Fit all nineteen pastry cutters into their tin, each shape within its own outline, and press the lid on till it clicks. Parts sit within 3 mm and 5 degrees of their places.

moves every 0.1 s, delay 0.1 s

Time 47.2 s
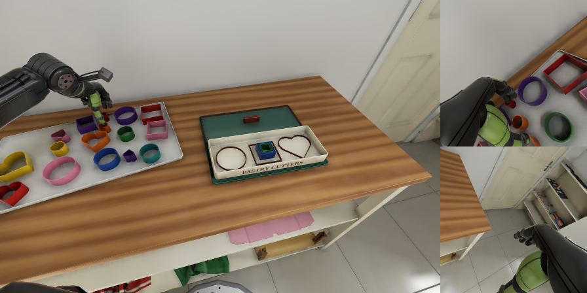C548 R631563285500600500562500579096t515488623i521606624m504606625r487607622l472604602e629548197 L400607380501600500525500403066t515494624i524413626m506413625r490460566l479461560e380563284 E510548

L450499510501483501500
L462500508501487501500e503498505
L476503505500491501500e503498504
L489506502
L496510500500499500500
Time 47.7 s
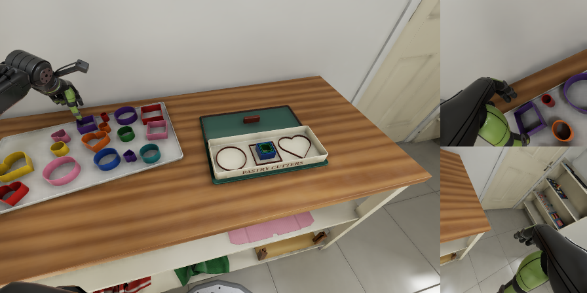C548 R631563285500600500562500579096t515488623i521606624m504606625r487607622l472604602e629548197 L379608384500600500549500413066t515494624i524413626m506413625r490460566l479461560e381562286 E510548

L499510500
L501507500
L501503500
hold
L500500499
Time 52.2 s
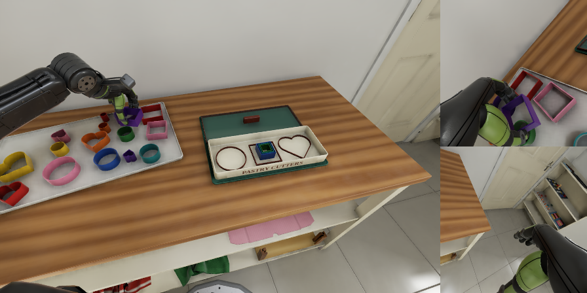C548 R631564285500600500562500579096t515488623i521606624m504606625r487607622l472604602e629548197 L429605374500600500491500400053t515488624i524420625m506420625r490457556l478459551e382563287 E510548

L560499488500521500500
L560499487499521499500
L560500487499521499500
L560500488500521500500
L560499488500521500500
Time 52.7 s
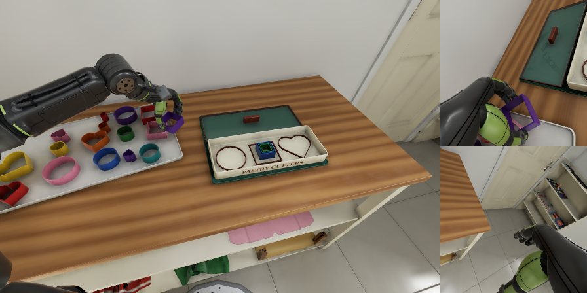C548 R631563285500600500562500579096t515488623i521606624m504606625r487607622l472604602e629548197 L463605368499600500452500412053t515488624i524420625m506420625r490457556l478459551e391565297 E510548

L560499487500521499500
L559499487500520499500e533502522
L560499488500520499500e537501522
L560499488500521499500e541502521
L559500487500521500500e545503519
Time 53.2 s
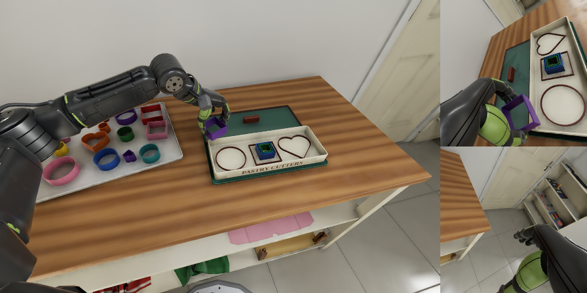C548 R631564285500600500562500579096t515488623i521606624m504606625r487607622l472604602e629548197 L497605362500600500421499438053t515488624i524420625m506420625r490457556l478459551e409568310 E510548

L559498488501521499500e546502516
L558499488501520499500e548501513
L551499489500518500500t502486498
L542499490500515500500
L528503493500510499500
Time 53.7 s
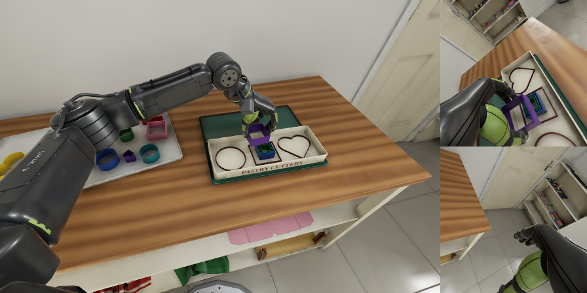C548 R631564285500600500562500579096t515488623i521606624m504606625r487607622l472604602e629548197 L528605356499600500404499472052t515488624i524420625m506420625r490457556l478459551e434569319 E510548

L515506496500505499500
L505509498
L500510499
L499509500501500499500
L499505500
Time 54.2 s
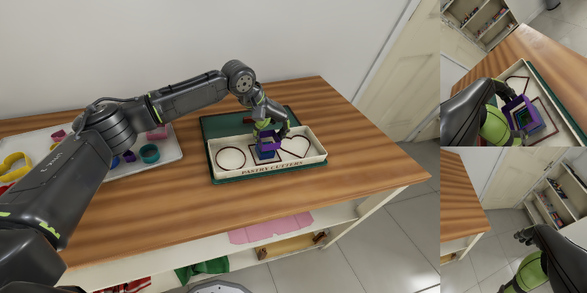C548 R631564285500600500561500579096t515488623i521606624m504606625r487607622l472604602e629548197 L535610355500600500402500479052t516488624i524420625m506420625r490457556l478459551e443572319 E510548

L499502499
L499500499500500500500
hold
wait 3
L498498499
hold
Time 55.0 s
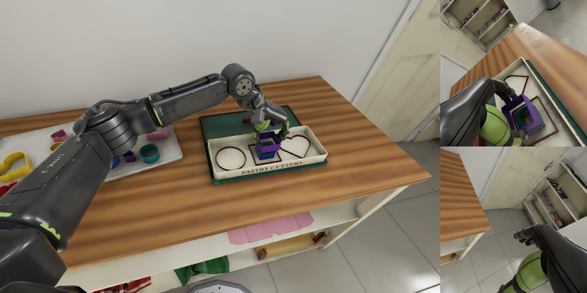C548 R631564285500600500562500579096t515488623i521606624m504606625r487607622l472604602e629548197 L534611355500600500402500479052t516488624i524420625m506420625r490457556l478459551e443572319 E510548

L498498499
hold
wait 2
L499501499500500501500
L498503499
L499504499
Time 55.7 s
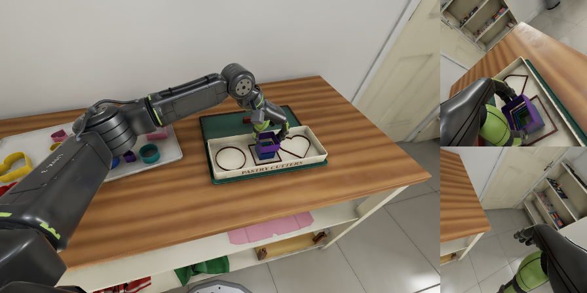C548 R631564285500600500562500579096t515488623i521606624m504606625r487607622l472604602e629548197 L534612354499600500402499479052t516488624i524420625m506420625r490457556l478459551e442572319 E510548

L499505499
L499504499
L499504499
L499504500
L499504500
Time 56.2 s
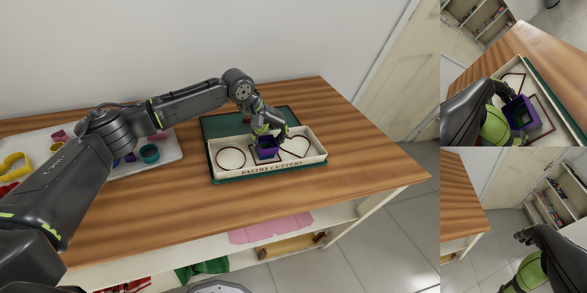C548 R631564285500600500562500579096t515488623i521606624m504606625r487607622l472604602e629548197 L534615354499600500402499479052t516488624i524420625m506420625r490457556l478459551e443573319 E510548

L499504499
L499504499
L499504499t500486499
L499504499
L499504499
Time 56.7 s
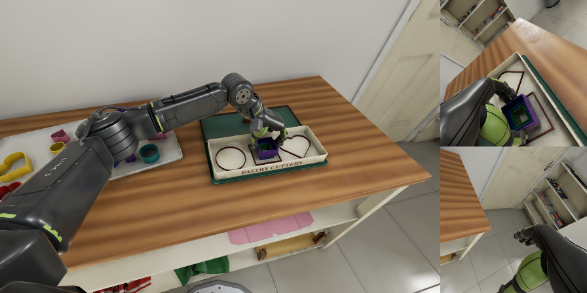C548 R631564285500600500562500579096t515488623i521606624m504606625r487607622l472604602e629548197 L534618354499600500402499479053t515488624i524420625m506420625r490457556l478459551e443575318 E510548

L499503499
L499503499
L499504499
L499504499
L499504500
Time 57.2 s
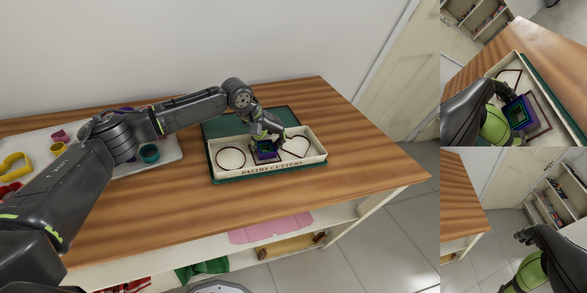C548 R631564285500600500562500579096t515488623i521606624m504606625r487607622l472604602e629548197 L534620354499600500402499479053t515488624i524420625m506420625r490457556l478459551e443576318 E510548

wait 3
Lt500493500i500504500m500503500
L499499499t501500500i500501500m500501500
Lt500502500i500498500m500498500
Lt500504500i500496500m500496500
Lt500505500i500493500m500494500r500501502l500501501
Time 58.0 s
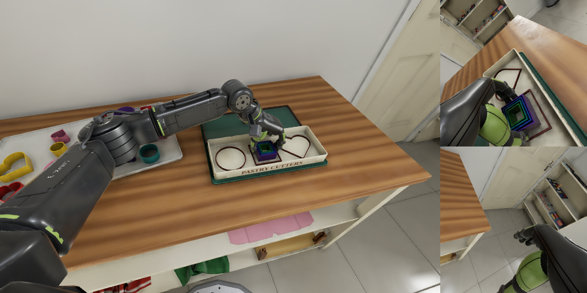C548 R631564285500600500562500579096t515488623i521606624m504606625r487607622l472604602e629548197 L534621354499600500402499479056t515490625i524419625m506419625r490457556l478459551e443577318 E510548

Lt500503500i500495500r500504503l501503503
Lr500501505l501502505
Lr500501503
L499496499r500499505l500500502
L499491499l500500502
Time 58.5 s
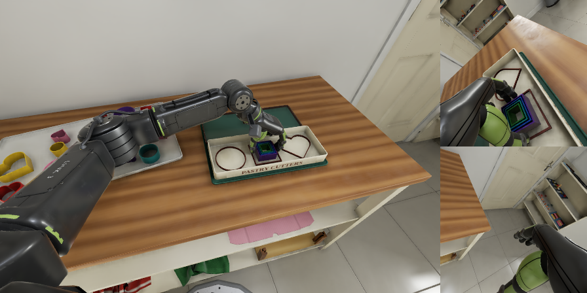C548 R631564285500600500562500579096t515488623i521606624m504606625r487607622l472604602e629548197 L534621354499600500402499479065t515493625i524413625m506413625r490459561l479461556e443577318 E510548

L499483500500500499500e499490503
L499475500r500500502l500500502
L498472500t500488500i499513500m500512500r500501502l500500502
L496476500500499500500
L489484502500497500500t500489500i500512500m500512500
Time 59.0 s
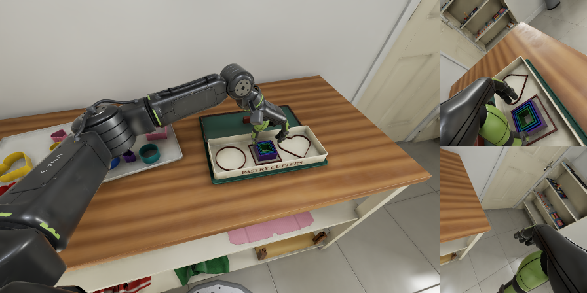C548 R631564285500600500562500579096t515488623i521606624m504606625r487607622l472604602e629548197 L534610355500600500402500479052t515487625i524421625m506420626r490459565l478461559e442572319 E510548

L477493505500494500500t500492500m500505500
L463497510500491500500t500497500i500504500m500505500
L450499513500488500500t500497500m500503500
L441499516500485500500t500498499i500502500m500502499e454497490
L438499516500484500500t500492499i500504500m500504499r500500498l501500499e453494487
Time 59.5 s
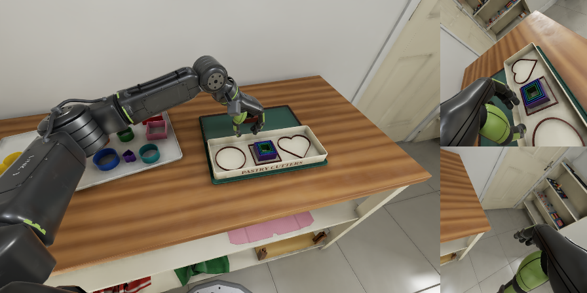C548 R631564285500600500561500579096t515488623i521606624m504606625r487607622l472604602e629548197 L515608359500600500407500463033t515478625i524430625m506430625r490460566l478461559e429571317 E510548

L437499517500485500500t500499500i501500500m500500501r500500501l501500501
L437499517500485500500i500499500m500499500r500500501
L438499517500484500500m500498500l500500501
L437499517500484500500
L437499517500484500500
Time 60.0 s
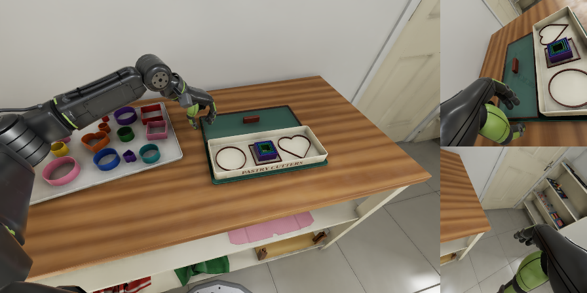C548 R631564285500600500562500579096t515488623i521606624m504606625r487607622l472604602e629548197 L481607369500600501423500436031t515476624i524430625m506430625r490460566l479461560e405569308 E510548

L436499518500484500500e473493481
L437499518500484501500e477493482
L437499517500484501500e480494483
L437499517500484500500e484495486
L437500517500484500500e486496486
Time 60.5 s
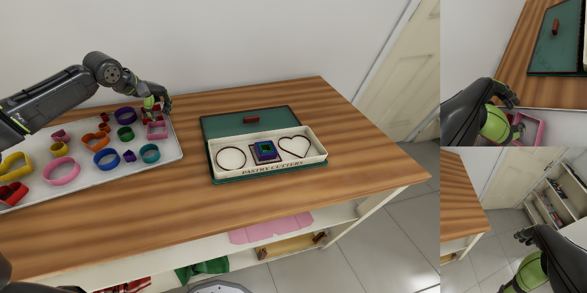C548 R631564285500600500562500579096t515488623i521606624m504606625r487607622l472604602e629548197 L446607378500600500446500416032t515476624i524430625m506430625r490460566l479461560e391566297 E510548

L437499518500484500500e490496490
L438499518500484501500e493496492
L437499518500484501500
L438499517500484500500
L442499516501485500500
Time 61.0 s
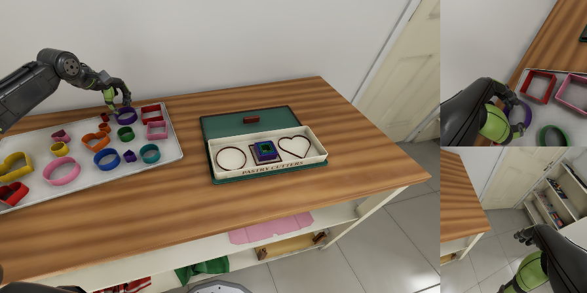C548 R631564285500600500562500579096t515488623i521606624m504606625r487607622l472604602e629548197 L411607388500600500474500403032t515476624i524430625m506430625r490460566l479461560e386564292 E510548

L449499514501487501500
L462501511500491501500
L478503507500494501500
L489505503
L496508501
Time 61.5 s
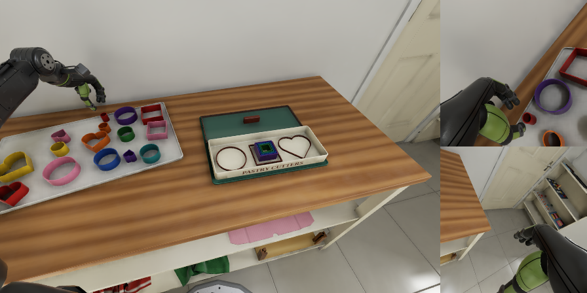C548 R631564285500600500562500579096t515488623i521606624m504606625r487607622l472604602e629548197 L390609394500600500492500400032t515476624i524430625m506430625r490460566l479461560e388564294 E510548

L500509500
L501506499
L500503499
hold
hold
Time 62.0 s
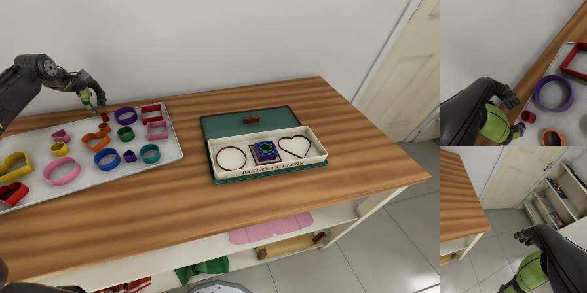C548 R631564285500600500562500579096t515488623i521606624m504606625r487607622l472604602e629548197 L389613394500600500492500400032t515476624i524430625m506430625r490460566l479461560e389566294 E510548

hold
hold
L501499500
L502499500
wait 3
L500502499
L500505500
